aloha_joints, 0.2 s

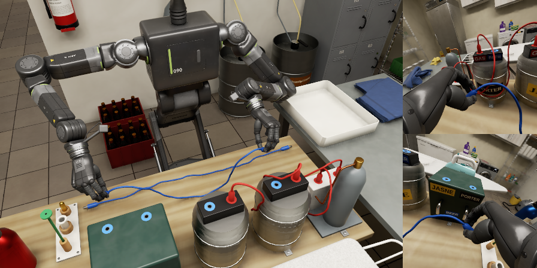R joints 37 92 -51 113 60 -29 58, 454 -414 208, 22 28 -94, 96 -23 15, 11, tips 14 32 125, 24 58 125, 7 58 125, -10 43 56, -22 42 51. L joints 31 35 -43 132 -2 -90 86, 474 146 229, 48 -26 -84, -82 -48 -32, 11, tips 14 -32 124, 23 -57 126, 6 -58 125, -10 -42 56, -22 -41 51. Torso joints 307. Base. Camera 1150 -304 1002, -71 23 -67, 34 94 -3
[0.549, 0.616, -0.748, 2.302, -0.041, -1.564, 1.501, 0.11, 0.014, -0.032, 0.124, 0.023, -0.057, 0.126, 0.006, -0.058, 0.125, -0.010, -0.042, 0.056, -0.022, -0.041, 0.051, 0.644, 1.603, -0.886, 1.975, 1.049, -0.512, 1.005, 0.12, 0.014, 0.032, 0.125, 0.024, 0.058, 0.125, 0.007, 0.058, 0.125, -0.010, 0.043, 0.056, -0.022, 0.042, 0.051, 0.307, 0.000, 0.000, 0.000]

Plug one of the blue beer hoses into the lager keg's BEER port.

[0.596, 0.449, -0.779, 2.240, -0.179, -1.599, 1.611, 0.00, 0.016, -0.047, 0.120, 0.022, -0.048, 0.122, 0.006, -0.051, 0.122, -0.010, -0.042, 0.056, -0.021, -0.041, 0.052, 0.667, 1.590, -0.860, 1.941, 1.184, -0.471, 1.008, 0.00, 0.017, 0.050, 0.119, 0.022, 0.050, 0.123, 0.006, 0.049, 0.121, -0.010, 0.044, 0.055, -0.021, 0.041, 0.052, 0.307, 0.000, 0.000, 0.001]
